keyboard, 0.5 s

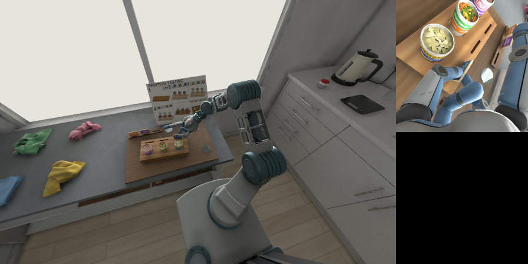R -116 693 520, -67 73 -15, -21 0 98, 0, tips 0 -11 158, 116 0 144, 0 9 158, 23 0 99. Base. Camera 765, 0 79 61, 100 0 0

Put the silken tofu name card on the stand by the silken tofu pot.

> z14 thumb 0 -15 3 middle 0 16 5
